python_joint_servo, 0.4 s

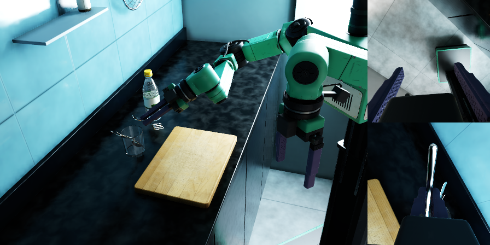R joints 54 51 -66 109 12 -73 38, 628 -235 206, 82 -23 -52, 10 -85 52, 8. L joints 123 56 -98 99 112 -106 44, 463 262 316, 0 0 -100, 0 -100 0, 80. Torso joints 869. Camera 861 695 813, -30 -78 -55, -91 40 -7
right.servo_j([0.951, 0.885, -1.151, 1.905, 0.210, -1.279, 0.671])
right.gripper.move(0.008)
left.servo_j([2.153, 0.982, -1.717, 1.725, 1.947, -1.855, 0.773])
left.gripper.move(0.080)
torso.move(0.869)

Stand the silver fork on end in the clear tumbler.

right.servo_j([0.728, 1.039, -1.032, 1.840, -0.214, -0.965, 1.296])
right.gripper.move(0.000)
left.servo_j([2.155, 0.980, -1.716, 1.720, 1.948, -1.858, 0.772])
torso.move(0.868)
